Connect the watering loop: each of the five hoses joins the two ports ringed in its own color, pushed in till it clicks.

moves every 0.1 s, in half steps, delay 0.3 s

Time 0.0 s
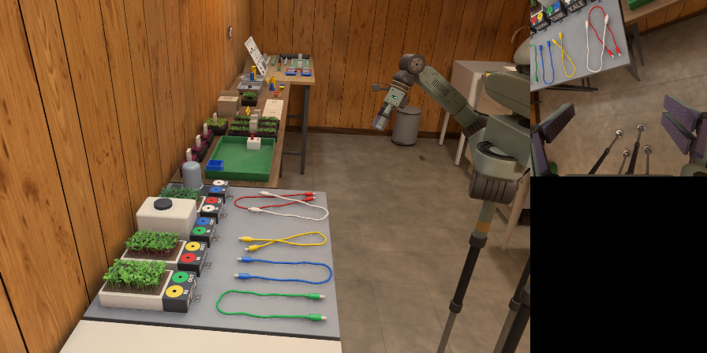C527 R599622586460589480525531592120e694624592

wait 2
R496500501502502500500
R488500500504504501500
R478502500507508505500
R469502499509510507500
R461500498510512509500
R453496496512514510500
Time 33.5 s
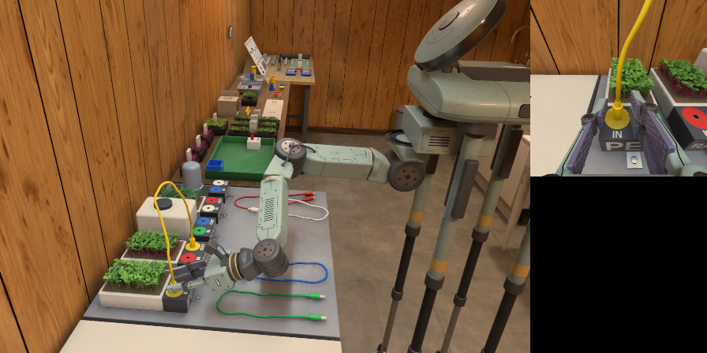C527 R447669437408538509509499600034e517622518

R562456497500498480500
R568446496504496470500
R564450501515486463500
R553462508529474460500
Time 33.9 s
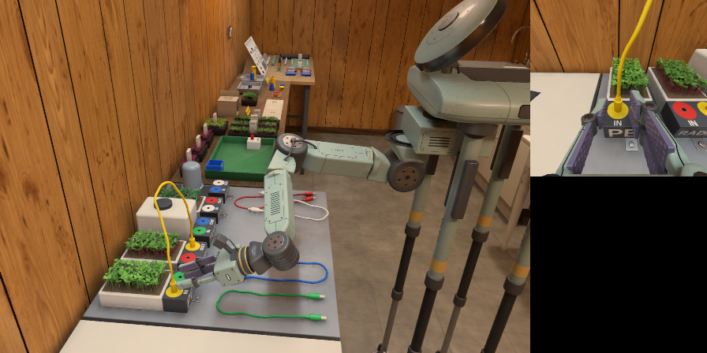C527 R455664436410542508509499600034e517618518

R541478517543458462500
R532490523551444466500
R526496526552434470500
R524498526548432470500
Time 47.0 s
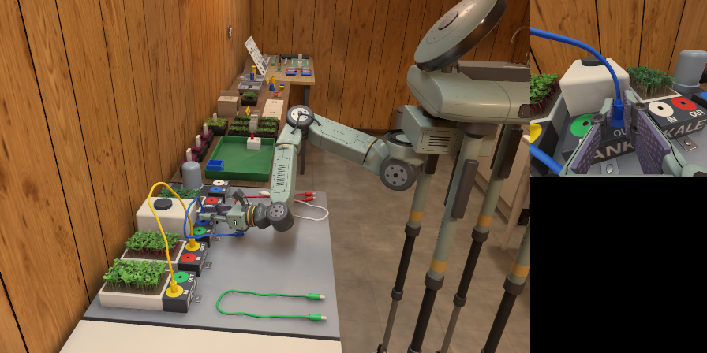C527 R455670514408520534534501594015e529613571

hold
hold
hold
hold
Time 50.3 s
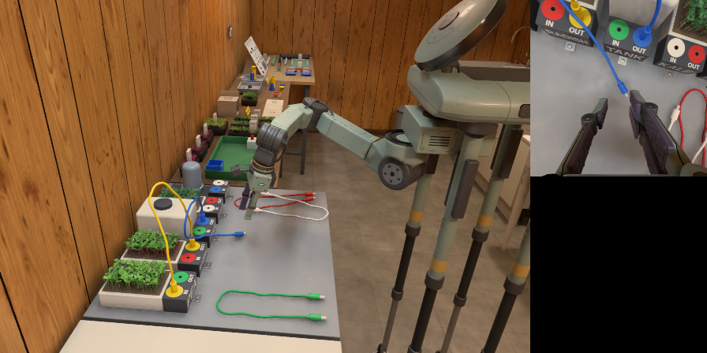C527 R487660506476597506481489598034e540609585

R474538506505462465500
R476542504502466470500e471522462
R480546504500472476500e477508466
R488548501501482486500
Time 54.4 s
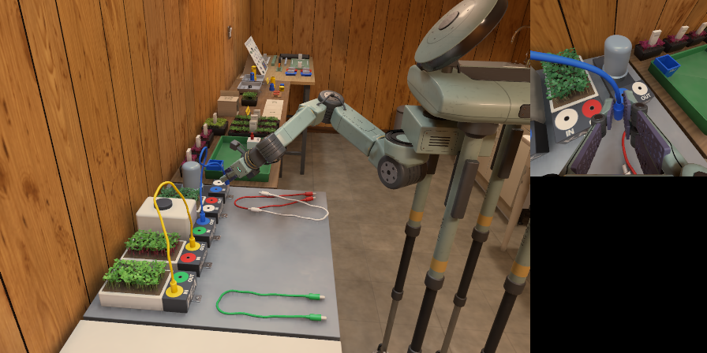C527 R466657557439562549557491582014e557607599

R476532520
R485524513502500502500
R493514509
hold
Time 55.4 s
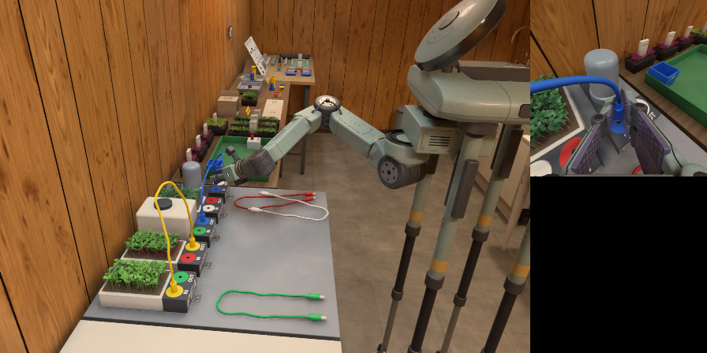C527 R457664567435550557565500576014e555612599

R500508502
R498516502
R498522502500502502500
R500520500
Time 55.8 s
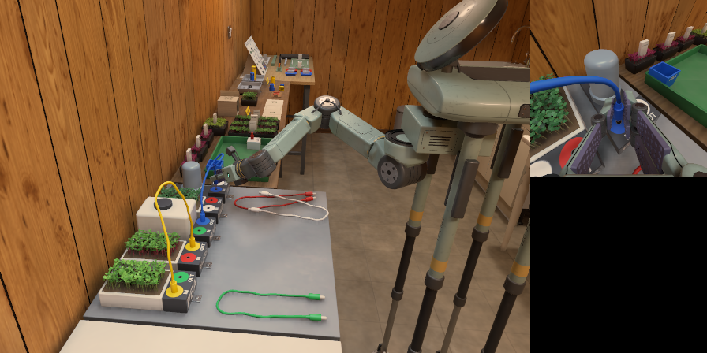C527 R457664567434549557565500576014e555612600

R500514500
hold
hold
R500510500
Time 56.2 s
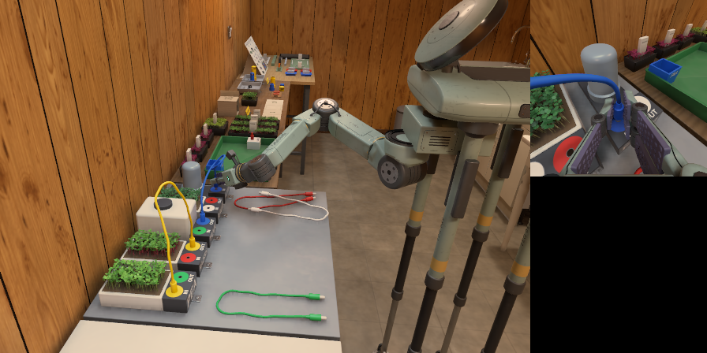C527 R457667568434548558566501575014e554614599

R500514502500500498500
R498518502
R498522502498500496500
hold
hold
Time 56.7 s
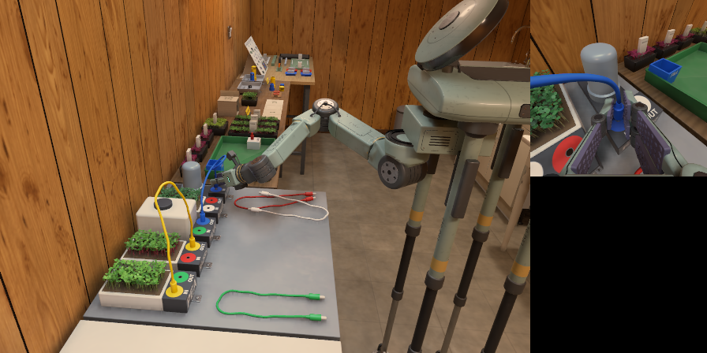C527 R457667568434548558566501575014e554615599

R500508500500500498510
R500502500
hold
R500494500500500500500
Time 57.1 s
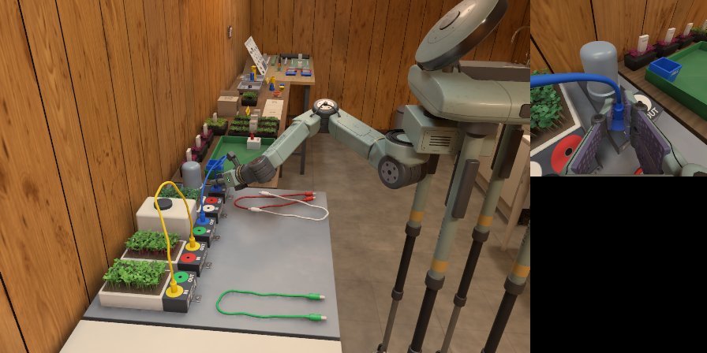C527 R457668568434548558566501575014e554615599

hold
hold
hold
R502500500506500505500
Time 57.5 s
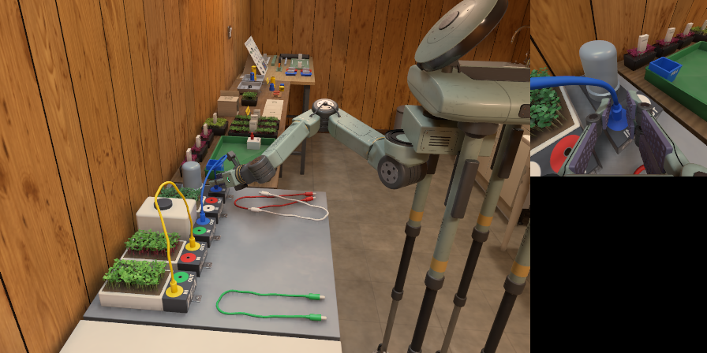C527 R457668568435549558566500575024e554615599

R502500498511500511500
R503502494513498517500
R503502494516498519500e485498487
R504502496518500521500e480486482
R504500496518500519500e476478474
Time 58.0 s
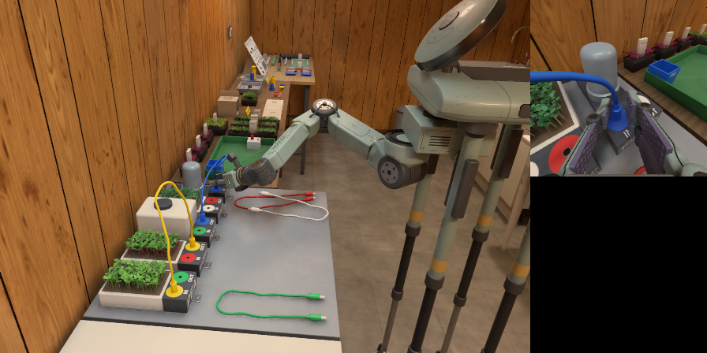C527 R458668568433544559566500575024e553615599

R504502496513500517500
R504502496511500513500
R502502500507500507500
hold
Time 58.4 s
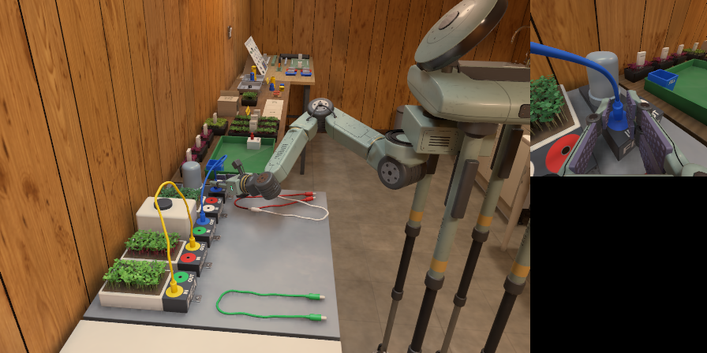C527 R458668567427527563566500576024e549613595

R500500500
hold
R500500500500500500476
hold
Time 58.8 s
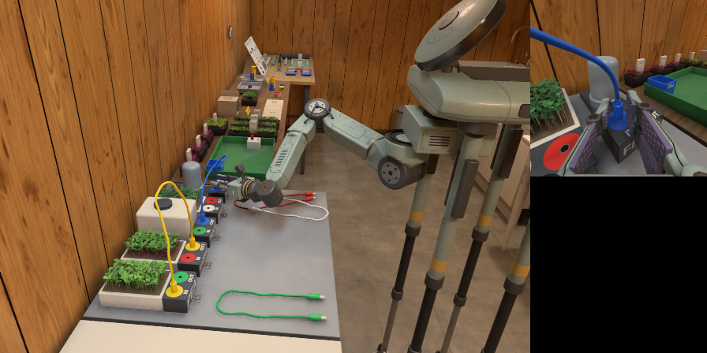C527 R459669566426519564565500576024e547614594

R500500500
hold
hold
hold
hold
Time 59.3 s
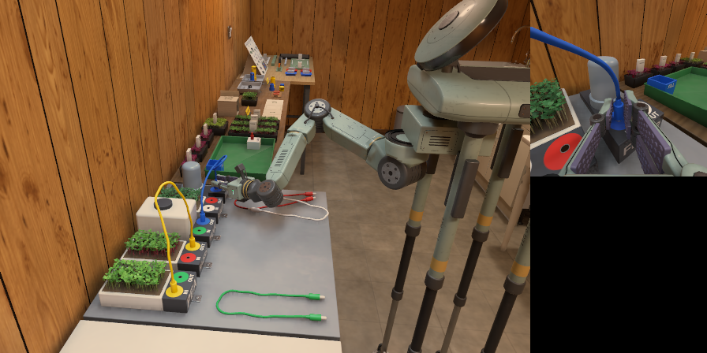C527 R459669566426519564565500576016e547614594

hold
hold
hold
R498510500e496494494
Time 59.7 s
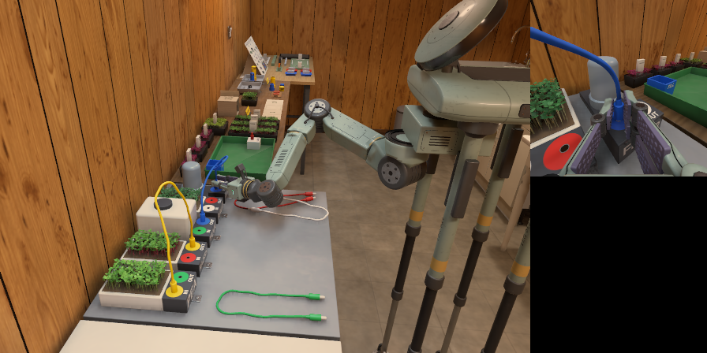C527 R459669566426519564565500576015e547614594

R498520500498500498500e491492489
R496530502496500494500e491488487
R496538502493500493500e493496493
R496542502e496506498
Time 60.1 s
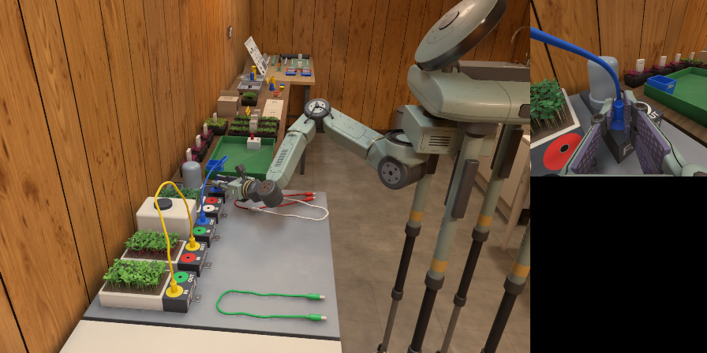C527 R459669566426519564565500576014e547613593

R494546502e496512500
R494546502493500491500
R496544502
R496546502
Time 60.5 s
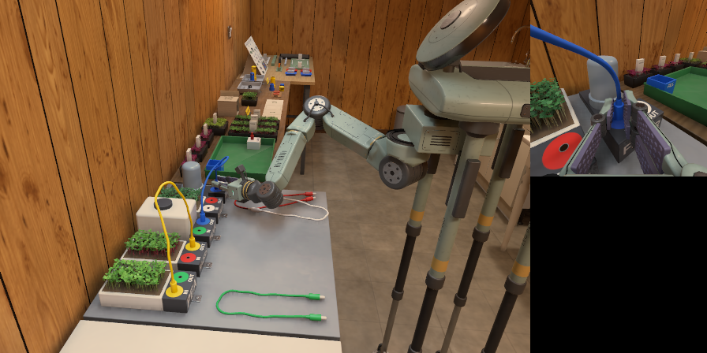C527 R459670566426518565566500575014e545611591

hold
hold
R498522500496498494500
R500502500498500500500
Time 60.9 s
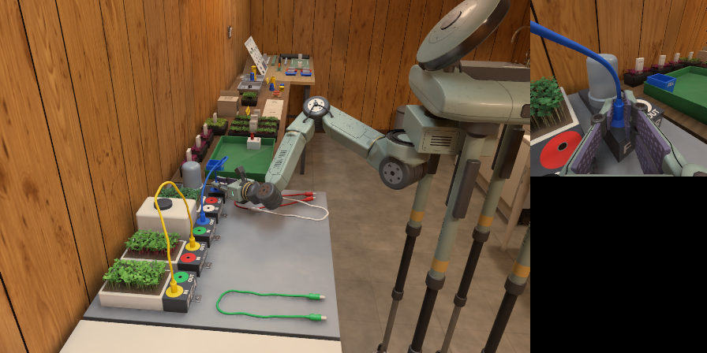C527 R459670566426518565566500575014e545611591

R500496500
R500492500
R500492500500500502500
hold
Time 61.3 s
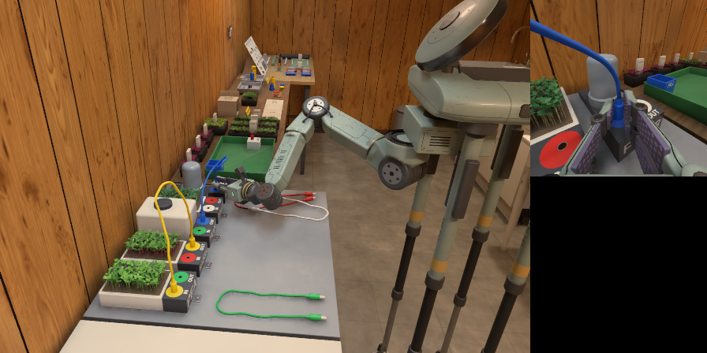C527 R459670566426518565566500575014e545611591

hold
R500492498500500502520
hold
hold
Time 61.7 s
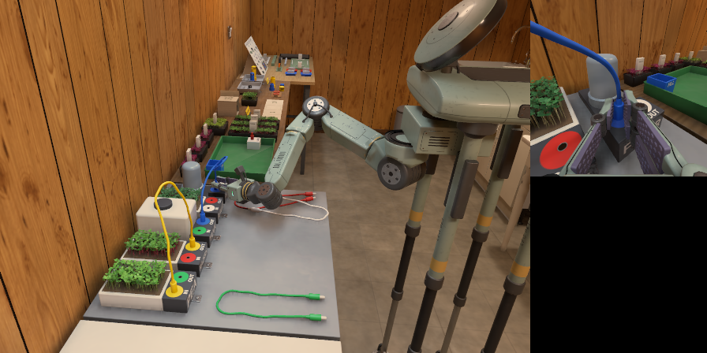C527 R459670566426519565566500575014e545610591

hold
hold
hold
hold
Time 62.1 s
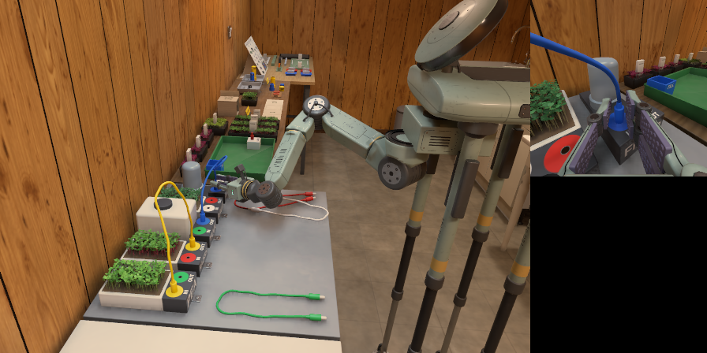C527 R459669566426518565566501575026e545610591

R506500496
R513496489
R524486478498500496500
R536476469493500493500
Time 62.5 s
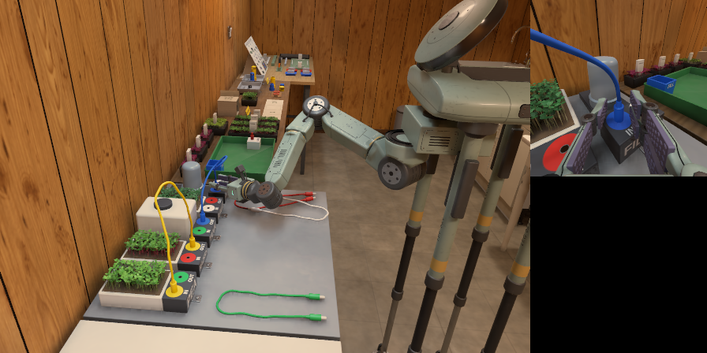C527 R459669566426518565566500575035e545610591

R545458462487500483500
R549448460482498471500e537446509
R547448462487492459500e543458517
R542456469498484448500e542484527
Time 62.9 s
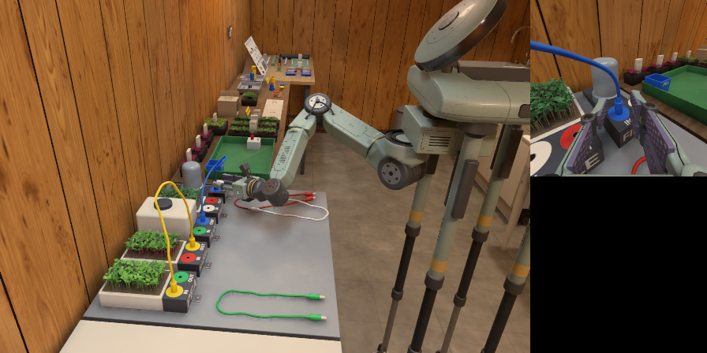C527 R465666561427523564566500575035e546608591

R530472479511472439500e539506533
R523486490523460438500e533512529
R520496494529450437500e532508525
R520498494527446440500e528510522
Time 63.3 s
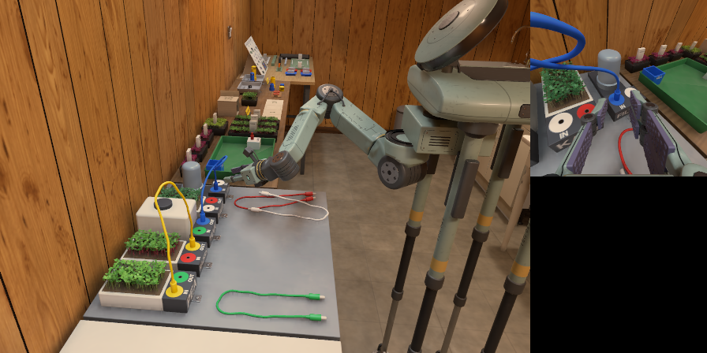C527 R474655554433548557558485580035e555601595

R520498494527440440500e528514524
R520498496525436442500e530502520
R520498494524434446500e531490515
R522496494522430450500
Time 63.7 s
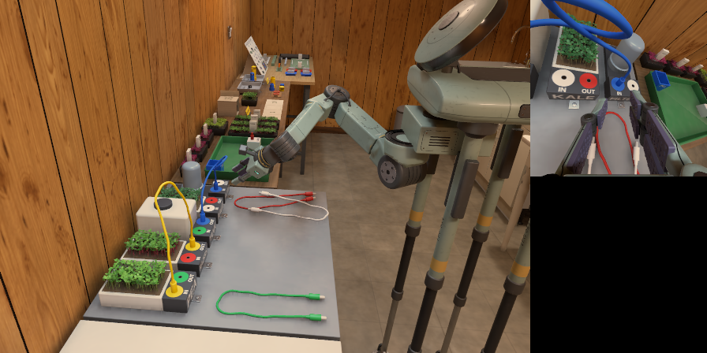C527 R478654552441567545513452587035e561603600

R522496494518428452500
R520496494517426457500
R520498494515422461500
R522502494515420465500
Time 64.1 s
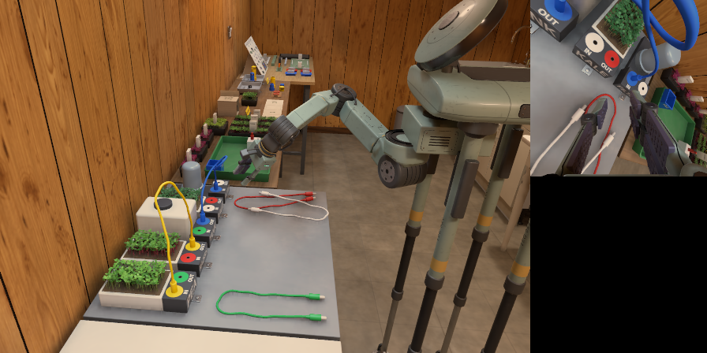C527 R483654551451581531453445570035e567602603

R522508496517418468500
R520512494522418474500
R520516496524418480500
R520520496523420482500
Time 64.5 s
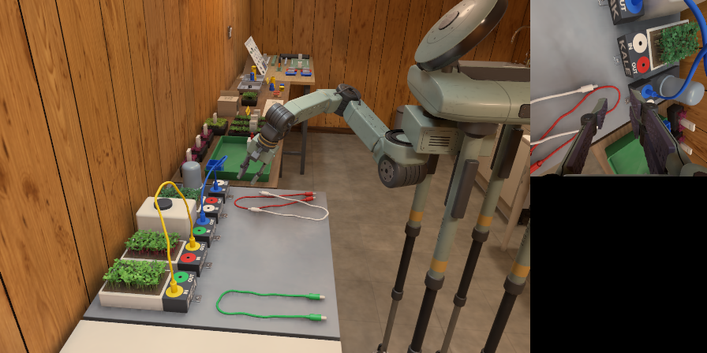C527 R487653550462591516413458526035e572603606

R522522496523416482500e503524510
R522520494523416484500e501524508
R520520496523416486500
R520520496521416486500
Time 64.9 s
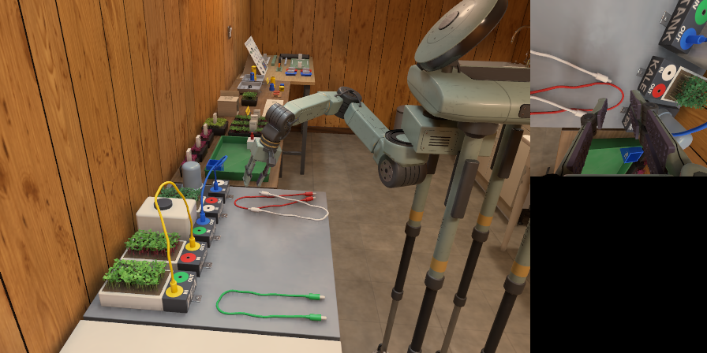C527 R491657549468594510410473466035e573606608

R520520496519418486500
R518518497517426487500
R514512497511444491500
R508508497508462495500
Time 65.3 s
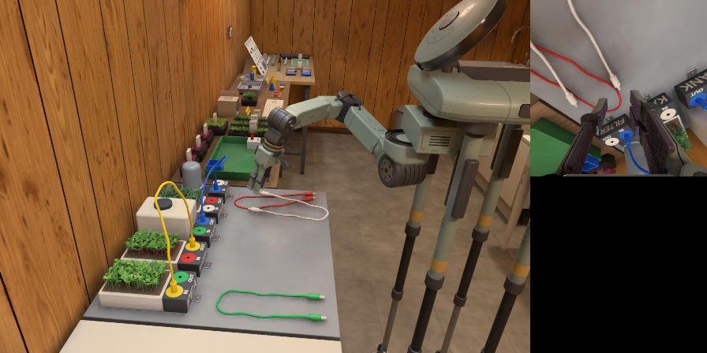C527 R495661548472596507444490418035e574610609

R504504500504482498500
R502502500
hold
R500500500500500500500
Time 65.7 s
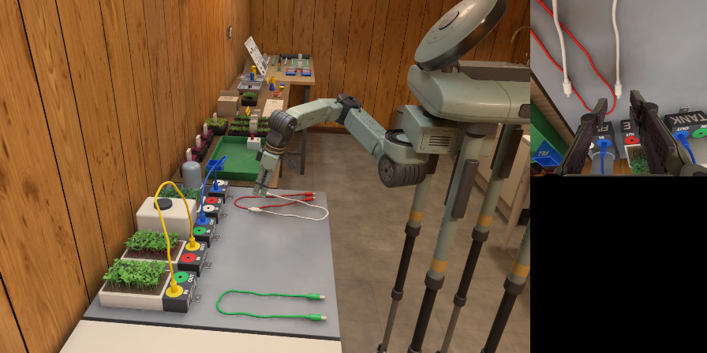C527 R498664547475597505477499403035e575613610

hold
R500502500500500500516
R500516494500500498500
R501534488500500494500
R501554482497500488500
R500566480497500482500
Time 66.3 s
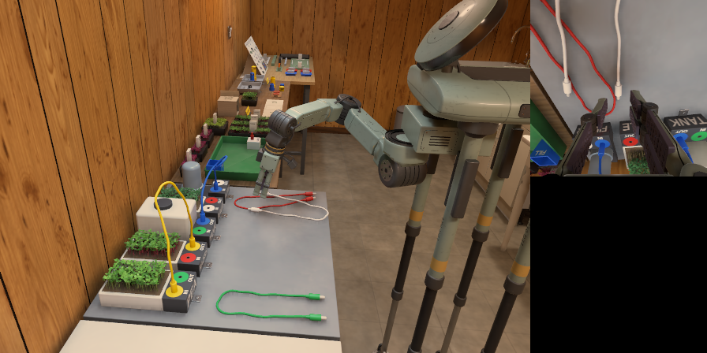C527 R498664547476597505478499402036e574613610

R501558484496500478500
R503544492496500476500
R502534498497500484500
R502530502
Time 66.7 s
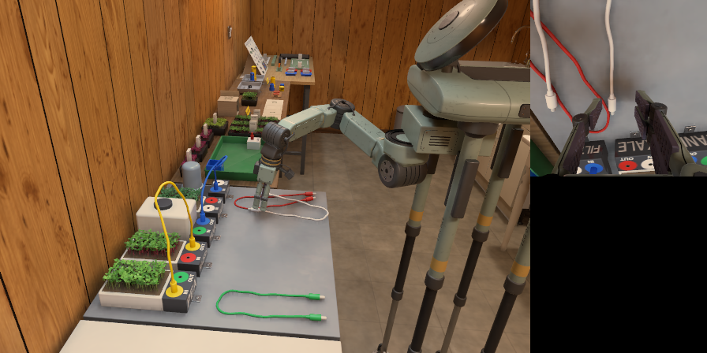C527 R498675544486599503478500402051e569617609

R503518510
R506508520
R506502526
R504500528
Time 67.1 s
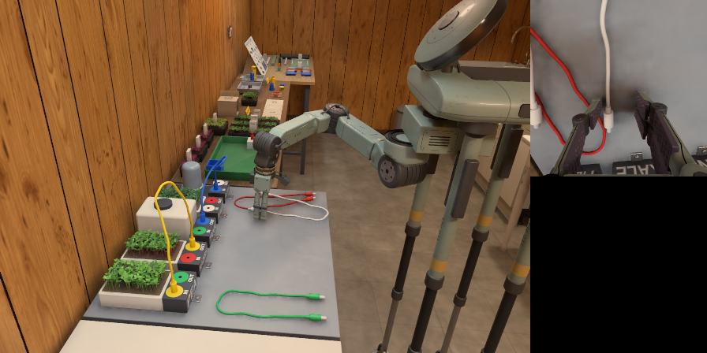C527 R499682543495600501478500402051e565621607

R500500520500500502500
R495498510500500506500
R485498491503500512500
R478498480503500516500
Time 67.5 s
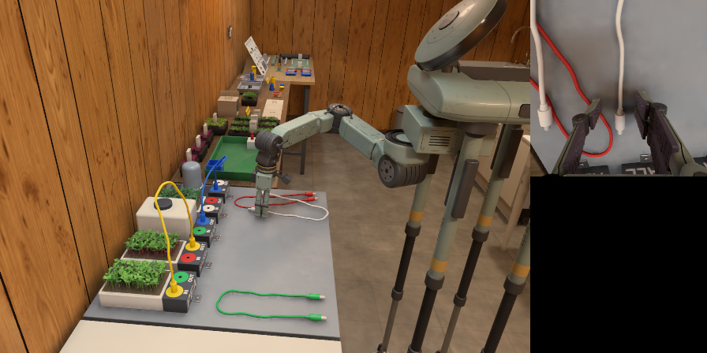C527 R500683548494600501478500402051e568621609

R480500478503500514500
R487498485503500510500
R493498493
R498500496
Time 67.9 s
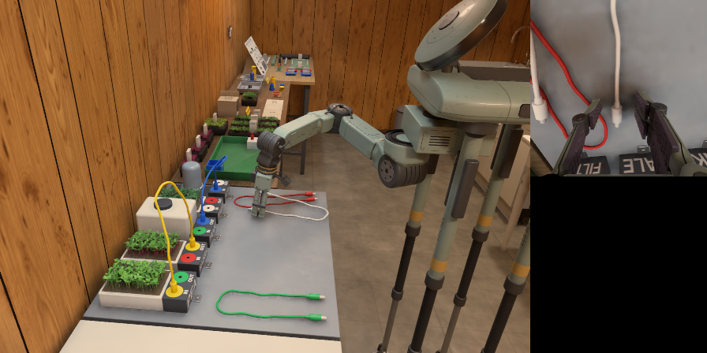C527 R496683546486599503478500402051e569621609

hold
R500500500
R500500500500500500460
R500500500500500500460
R500500500500500500460
